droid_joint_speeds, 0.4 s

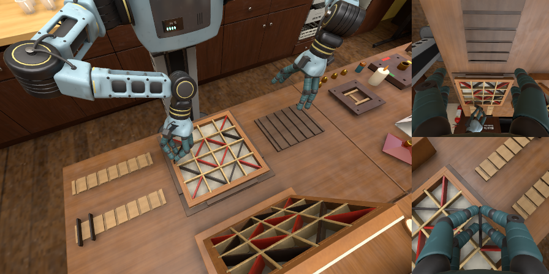R joints 91 40 -109 119 -122 90 37, 450 -179 76, 34 -32 -89, -69 -73 0, 1, tips 19 -9 129, 19 7 129, -19 9 131, -19 -9 131. L joints 105 67 -105 109 -72 76 39, 448 232 172, 0 -30 -95, 100 0 0, 112, tips 19 66 131, 19 -66 131, -19 -66 131, -19 66 131. Torso joints 679. Base. Camera 767 -214 622, -51 22 -83, 42 91 -1

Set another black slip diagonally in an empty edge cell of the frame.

[-0.03, -0.05, 0.01, -0.02, 0.00, 0.01, 0.07, 1.00, 0.000, 0.031, -0.018, 0.000, -0.042, -0.031, 0.000, -0.044, -0.033, 0.000, 0.044, -0.033, 0.00, 0.00, 0.00, 0.00, 0.00, 0.00, 0.00, 0.00, 0.000, 0.000, 0.000, 0.000, 0.000, 0.000, 0.000, 0.000, 0.000, 0.000, 0.000, 0.000, 0.000, 0.000, 0.000, 0.000]
